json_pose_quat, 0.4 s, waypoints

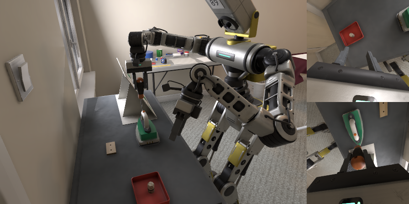R 496 -107 242, 0 -1 -100, 98 -22 0, 33. L 507 240 193, 41 2 -91, -69 -65 -32, 54. Base. Camera 783 718 574, -35 -83 -43, -91 41 -4
{"right": {"position": [0.496, -0.107, 0.242], "rotation": [0.001, 0.781, 0.625, -0.004], "gripper": 0.033}, "left": {"position": [0.507, 0.240, 0.193], "rotation": [0.094, -0.889, 0.407, -0.187], "gripper": 0.054}, "base": [0.000, 0.000, 0.000]}

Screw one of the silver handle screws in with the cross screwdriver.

{"right": {"position": [0.498, -0.108, 0.241], "rotation": [0.001, 0.974, 0.228, 0.000], "gripper": 0.000}, "left": {"position": [0.508, 0.240, 0.193]}}
